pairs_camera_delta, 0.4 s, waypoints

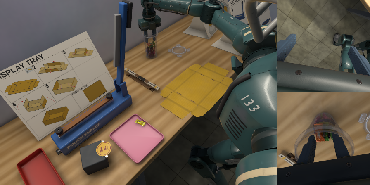R 66 -301 1024, 9 70 71, 94 -30 17, 34. L -71 343 321, 10 70 71, 30 -70 65, 110. Base. Camera 630, -9 -70 -71

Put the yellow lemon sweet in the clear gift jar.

R: position x=-2 y=-15 z=-16 rotation rx=+0.0 ry=-0.1 rz=+0.1 | L: position x=+0 y=+0 z=+0
